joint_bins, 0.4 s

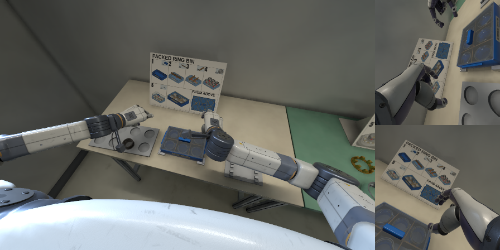R joints 42 28 -77 120 -9 -81 87, 503 -2 149, 37 21 -91, 93 -4 37, 59, tips 15 10 124, 24 84 126, 7 84 126, -10 40 66, -21 39 59. L joints 28 76 -60 119 14 -17 25, 502 278 128, 53 6 -85, -55 78 -29, 39, tips 15 -10 124, 15 -84 125, 7 -44 74, -10 -40 66, -21 -40 59. Torso joints 829. Base. Head 9 54. Camera 122 11 670, 58 9 -81, 16 -99 0

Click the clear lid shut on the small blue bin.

127 158 126 136 95 159 133 158 128 128 128 128 128 128 128 128 128 128 128 128 128 128 128 129 129 128 128 129 128 128 104 128 128 128 128 128 128 128 128 128 128 128 128 128 128 128 127 128 128 128 128 128
